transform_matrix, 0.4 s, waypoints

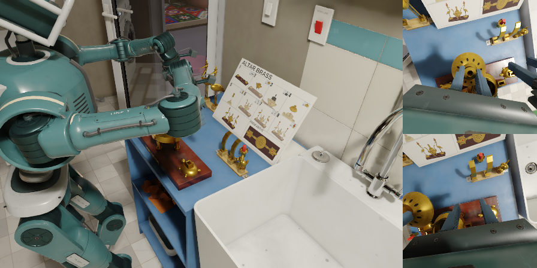R 494 19 198, 32 10 -94, 23 -97 -2, 45. L 478 159 225, 31 -7 -95, -22 -97 0, 25. Base. Camera 216 -840 786, 26 77 -59, 95 -31 2
right matrix: 0.919 0.230 0.321 0.494 0.209 -0.973 0.098 0.019 0.335 -0.023 -0.942 0.198; gripper: 0.045
left matrix: 0.925 -0.223 0.307 0.478 -0.212 -0.975 -0.069 0.159 0.314 -0.002 -0.949 0.225; gripper: 0.025
base: 0.000 0.000 0.000

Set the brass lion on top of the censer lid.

right matrix: 0.949 -0.088 0.303 0.546 -0.091 -0.996 -0.004 -0.025 0.303 -0.024 -0.953 0.179
left matrix: 0.835 -0.480 0.271 0.402 -0.457 -0.877 -0.144 0.107 0.307 -0.003 -0.952 0.241; gripper: 0.001
